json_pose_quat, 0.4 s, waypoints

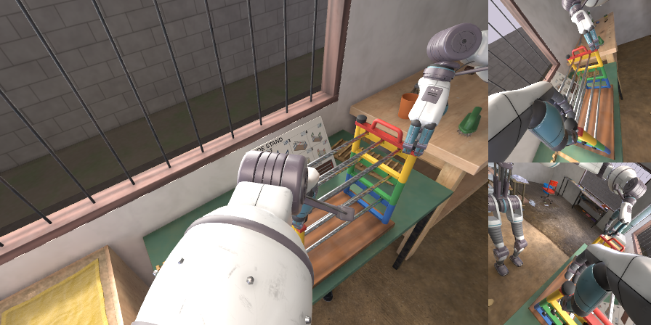R 624 -209 419, 2 -9 -100, -28 96 -9, 38, tips 21 29 153, 34 87 155, 9 88 154. L 621 214 439, 1 1 -100, -62 79 0, 23, tips 21 -36 153, 34 -79 155, 9 -79 154. Base. Camera 364 445 918, 68 -31 -67, -51 -85 -13
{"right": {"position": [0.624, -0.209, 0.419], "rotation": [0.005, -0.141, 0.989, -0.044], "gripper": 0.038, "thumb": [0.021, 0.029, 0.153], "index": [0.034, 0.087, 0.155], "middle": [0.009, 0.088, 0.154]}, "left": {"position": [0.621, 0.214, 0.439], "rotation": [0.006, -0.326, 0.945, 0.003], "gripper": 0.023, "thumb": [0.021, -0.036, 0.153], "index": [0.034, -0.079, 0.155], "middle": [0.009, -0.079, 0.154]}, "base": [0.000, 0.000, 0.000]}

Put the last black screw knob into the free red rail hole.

{"right": {"rotation": [0.005, -0.134, 0.990, -0.043], "thumb": [0.019, 0.029, 0.153], "middle": [0.009, 0.088, 0.153]}, "left": {"position": [0.621, 0.214, 0.423], "rotation": [0.002, -0.328, 0.945, 0.003], "gripper": 0.009, "thumb": [0.022, -0.048, 0.150], "index": [0.033, -0.072, 0.153], "middle": [0.008, -0.075, 0.153]}, "base": [0.001, -0.001, 0.000]}
